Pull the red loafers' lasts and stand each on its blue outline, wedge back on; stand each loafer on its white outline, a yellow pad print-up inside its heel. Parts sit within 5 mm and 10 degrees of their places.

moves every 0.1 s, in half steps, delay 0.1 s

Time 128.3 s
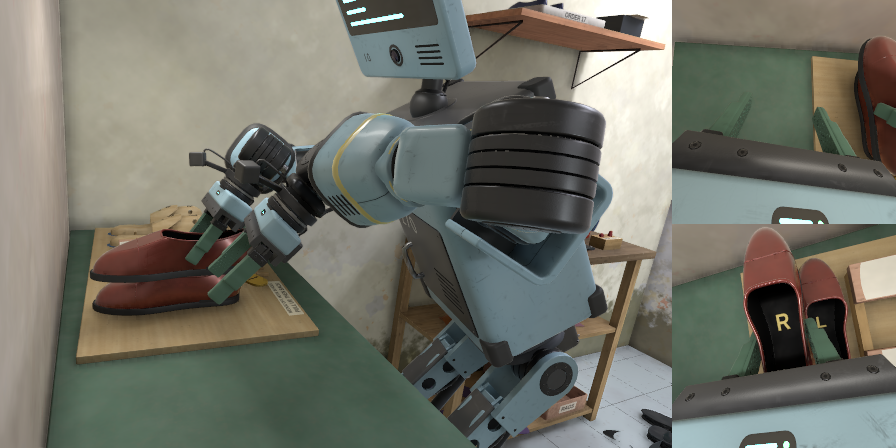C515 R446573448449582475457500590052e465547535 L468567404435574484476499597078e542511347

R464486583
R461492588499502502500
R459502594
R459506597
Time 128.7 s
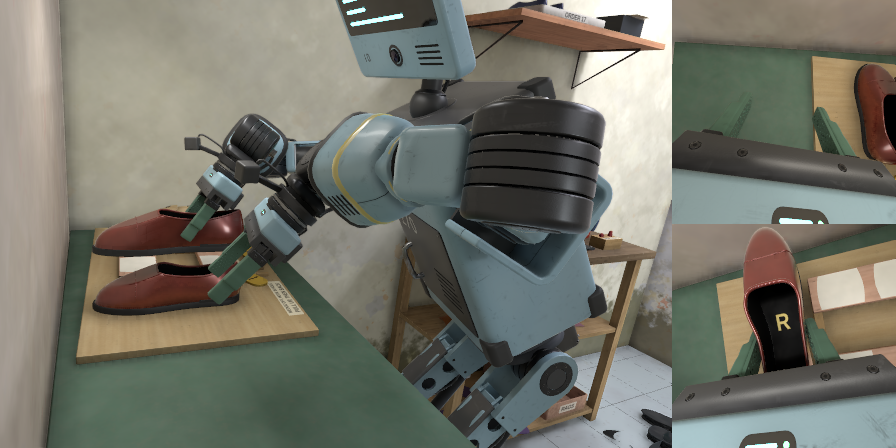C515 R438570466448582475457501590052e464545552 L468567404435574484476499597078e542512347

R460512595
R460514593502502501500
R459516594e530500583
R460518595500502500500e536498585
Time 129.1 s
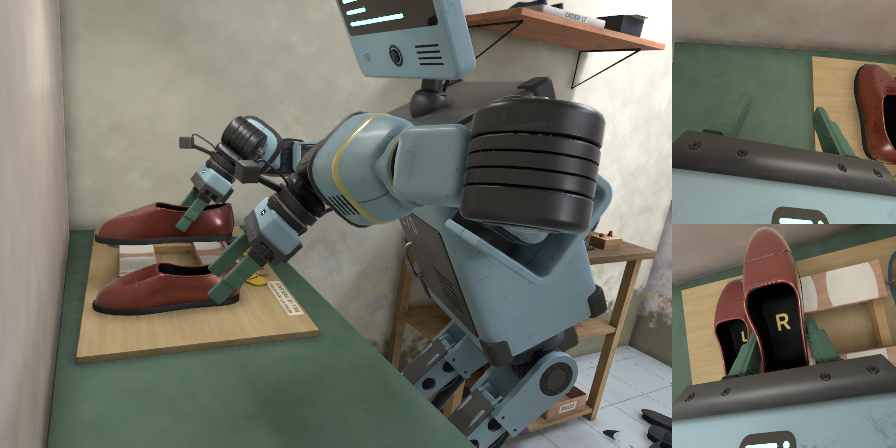C515 R429573486448582476458500591052e468547572 L468567404435574484476499597078e542512347

R460520595
R462522589
R466524577
R474522563502502501500
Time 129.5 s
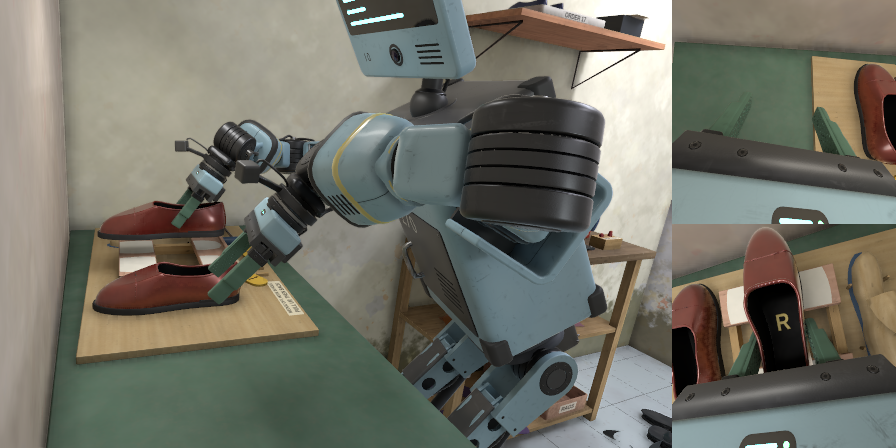C515 R421578506448582476458500591052e476547588 L468567404435574484476499597078e542511347

R483518542
R490512523
R496506509
R500500503499500502500
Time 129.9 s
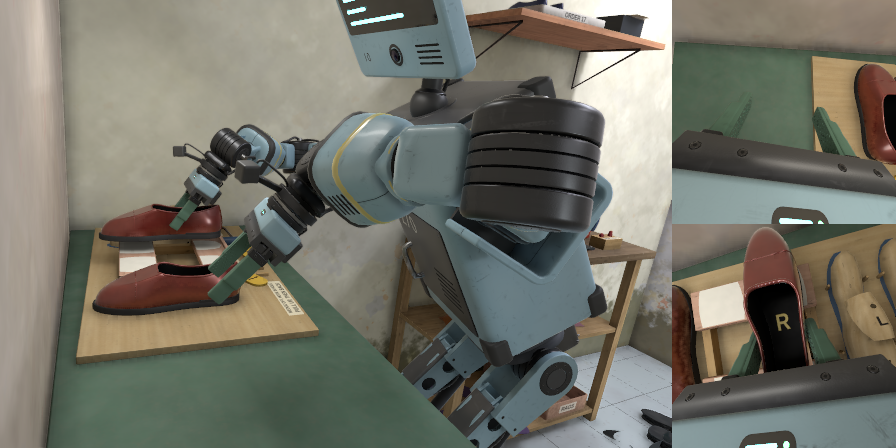C515 R417582514448582477459500591052e481548595 L468567404435574484476499597078e542511347

hold
hold
R500498500
hold
R500500500 L497502508498500499509
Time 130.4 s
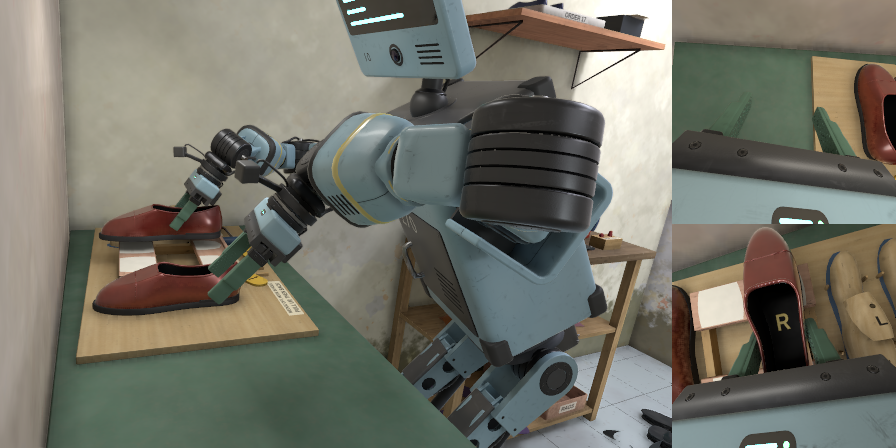C515 R417582514447582476459500591052e481548595 L468567404435574484476499597078e542511347

R501506498 L493504522500498497500
R501514498 L485508546500496497500
R501520498 L476514572501494496500e412478556
R500520500 L468518591501494496500e395478579
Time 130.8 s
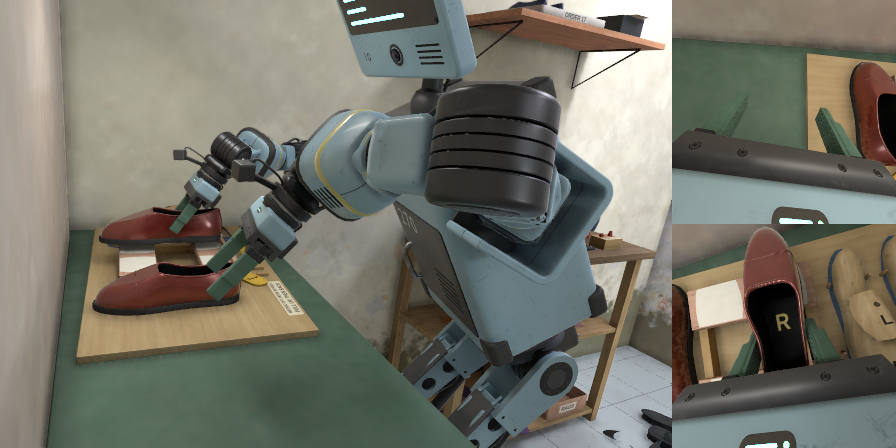C515 R417584513447582476459500591052e481549595 L465569411437576483474500596087e535510351

R500514500 L464520603501492496500e392488589
R500506500 L466520605502492494500e401498598
R501502498500498500500 L467518600504494495500e417504596
R500500500500498500534 L468518599504494495500e429506597
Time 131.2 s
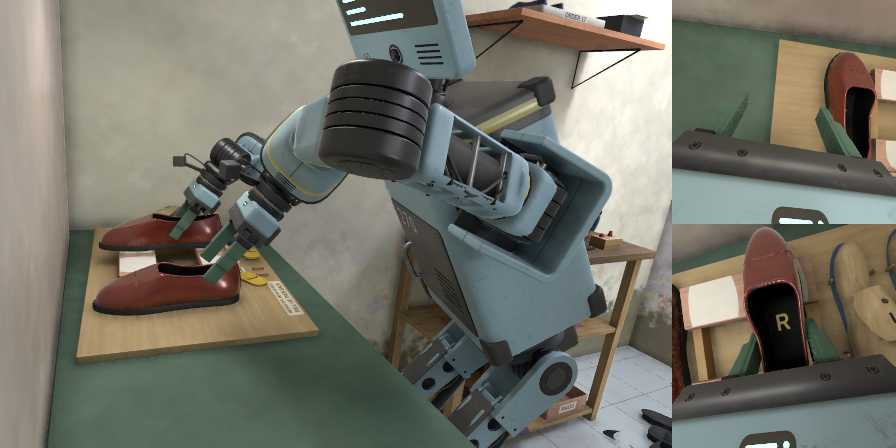C515 R417587513447582476459500591052e481550595 L458573432441578480468500595087e513507370

L467520600502492494500e435510602
R502500501 L464518603501494496500e442518606
L467518600501494496500e454518601
L473514582502494497500
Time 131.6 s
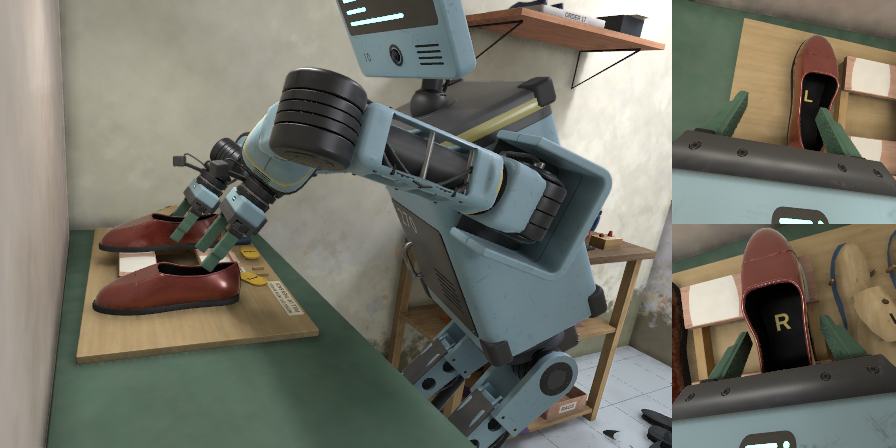C515 R417587513448582476458500591086e482550595 L451577454445581478464501593087e499509391

L482510557501496498500
L490506530
L494502511
hold
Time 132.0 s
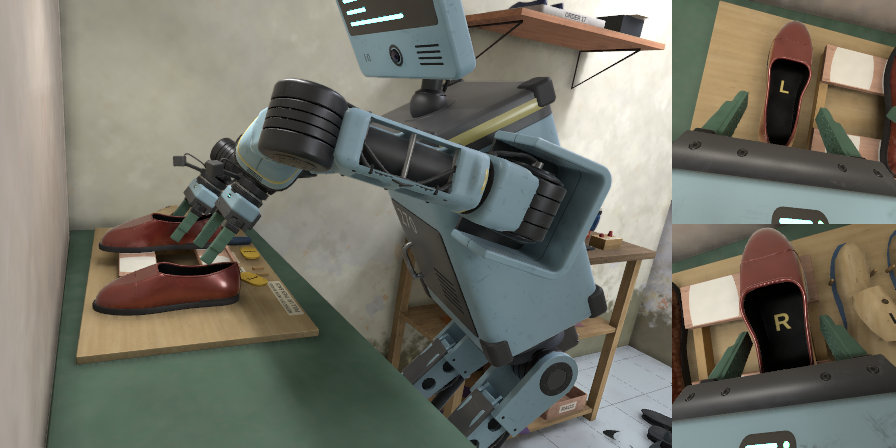C515 R417587513448582476458500591086e482550595 L447579465447582477461501592087e494512405

L500500500
hold
R502496501 L497506498501500498500
R505488504500502500500 L491516496
R511474506 L483532492
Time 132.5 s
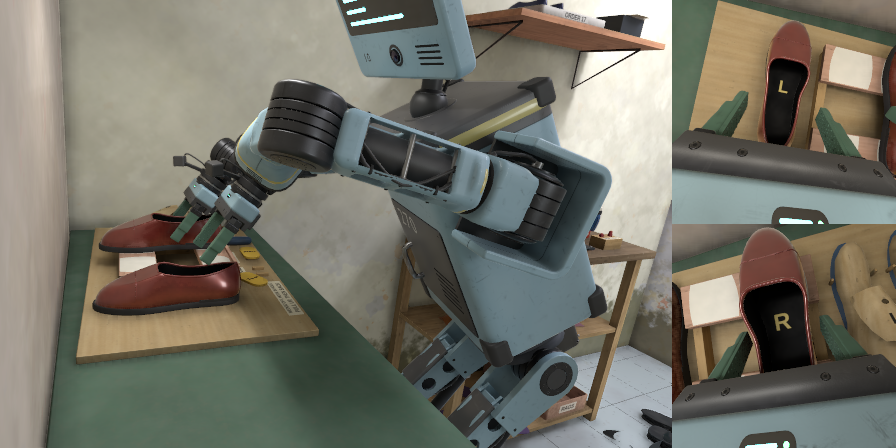C515 R418587513448582476458500591086e482550595 L447579465447582477461501592087e493513405

R517458508e505476514 L477550490502498501500
R521448509 L476556489
R526446509500500497500 L477554490
R536460515503500492500 L482546491
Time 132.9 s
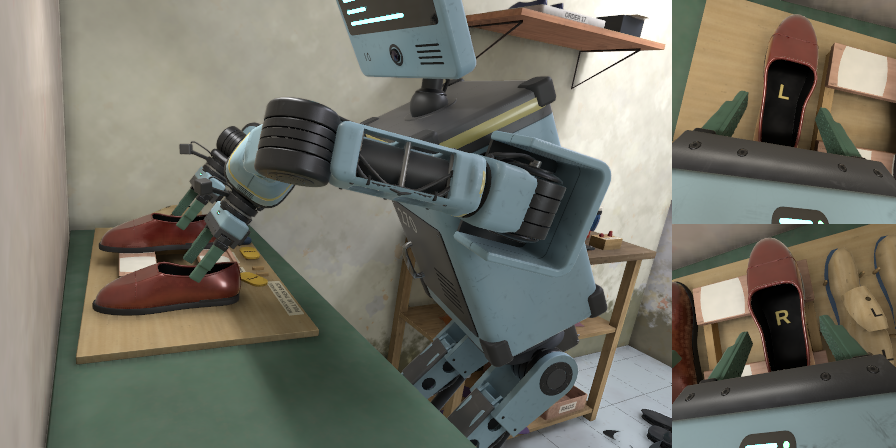C515 R421579515447582476459500591086e482546597 L442588463448582477460500592087e492519405

R550482523508500483500 L486532495
R574514531513500470500 L494518498
R599544542518500456500
R612562547521500449500e514498515 L500500500500500500494
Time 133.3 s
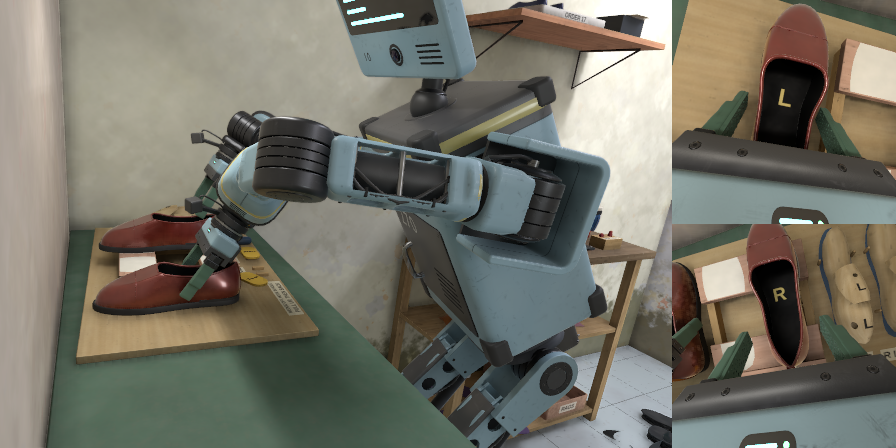C515 R432575520458589481459500591086e484543600 L439596461448582477460500592087e492524406

R615564550523500447500e515500516
R599554542521500453500 L500500500500500500494
R570538530514500465500
R540524517509500479500 L500502500500500500494
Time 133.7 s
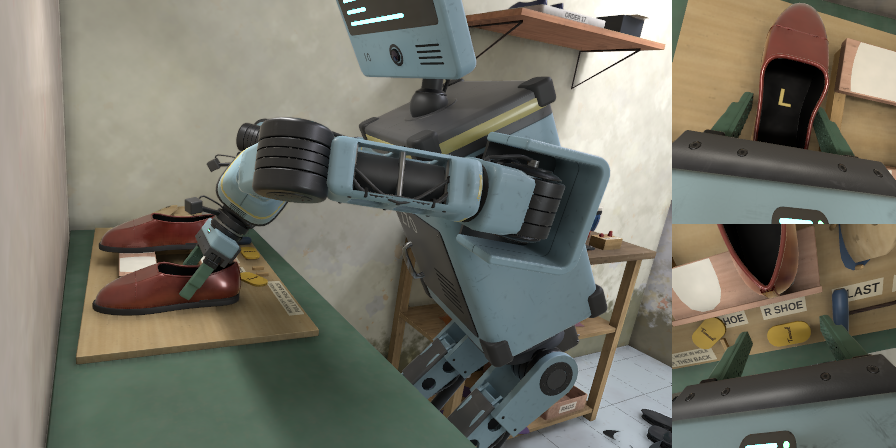C515 R455587530491600496459500591086e487543604 L439596462447582477460500592075e491524406

hold
R504502501 L500500500500500500494
hold
L500500500500500500494
